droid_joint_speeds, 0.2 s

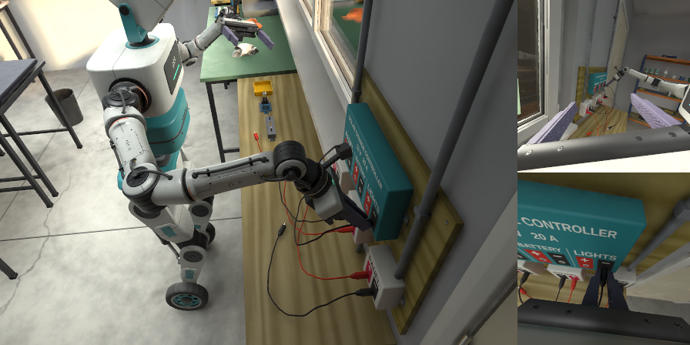R joints 79 68 -64 71 82 -64 -2, 637 -529 320, 63 3 -78, 5 -100 0, 16. L joints 0 54 23 129 -56 58 -21, 396 176 456, 38 -92 -7, -87 -39 32, 128. Torso joints 388. Base. Camera 446 -1023 948, -5 73 -68, 100 0 -7

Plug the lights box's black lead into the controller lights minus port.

[0.00, -0.01, 0.00, -0.01, 0.00, 0.00, -0.01, 0.76, 0.01, 0.00, -0.01, -0.01, 0.00, 0.00, 0.00, 0.00, 0.000, 0.002, 0.000, 0.00]
